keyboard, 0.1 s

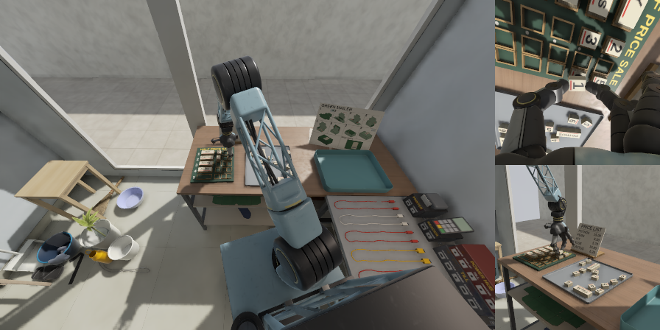R -124 831 773, -1 100 3, -26 -3 96, 29, tips 0 -28 176, 30 115 165, 0 24 178, -30 115 165. Camera 908, 0 78 62, 100 0 0

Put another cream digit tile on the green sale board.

> a11 f5 s1 e4 x15
